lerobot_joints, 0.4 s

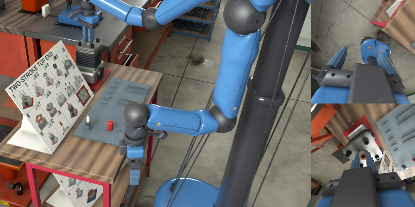R joints 18 41 65 0 -106 108, 635 -394 1021, 0 0 -100, -81 59 0, 21. L joints 26 -7 120 0 -113 -16, 347 347 940, 0 0 -100, 17 -99 0, 94. Torso joints 775. Base. Camera 309 1145 1775, -1 -81 -58, -100 -4 8
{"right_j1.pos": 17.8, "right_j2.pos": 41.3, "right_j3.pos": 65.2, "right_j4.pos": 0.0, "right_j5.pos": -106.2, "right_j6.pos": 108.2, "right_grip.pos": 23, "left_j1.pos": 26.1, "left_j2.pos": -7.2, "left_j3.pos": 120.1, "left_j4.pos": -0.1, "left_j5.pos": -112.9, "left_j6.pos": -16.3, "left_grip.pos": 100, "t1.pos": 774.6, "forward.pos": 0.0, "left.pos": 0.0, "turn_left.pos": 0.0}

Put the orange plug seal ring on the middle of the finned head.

{"right_j1.pos": 17.9, "right_j2.pos": 41.2, "right_j3.pos": 64.4, "right_j4.pos": 0.0, "right_j5.pos": -105.4, "right_j6.pos": 108.2, "right_grip.pos": 39, "left_j1.pos": 26.1, "left_j2.pos": -7.2, "left_j3.pos": 120.1, "left_j4.pos": -0.1, "left_j5.pos": -113.0, "left_j6.pos": -16.3, "left_grip.pos": 100, "t1.pos": 774.6, "forward.pos": 0.0, "left.pos": 0.1, "turn_left.pos": 0.0}
